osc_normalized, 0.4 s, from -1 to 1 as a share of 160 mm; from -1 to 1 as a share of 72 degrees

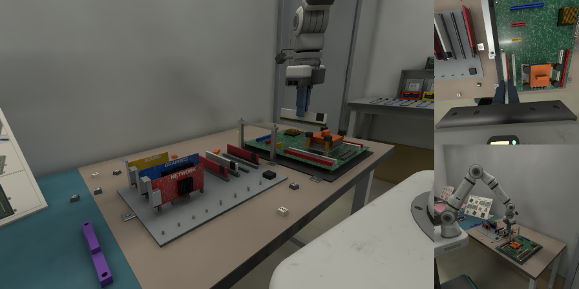R 473 -248 152, 0 1 -100, 12 -99 -1, 6. Base. Camera 83 274 268, 81 -50 -32, -54 -84 -3

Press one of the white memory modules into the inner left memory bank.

[-0.104, -0.148, -0.399, 0.000, 0.000, 0.000, 0.99, 0.000, 0.000, 0.000]
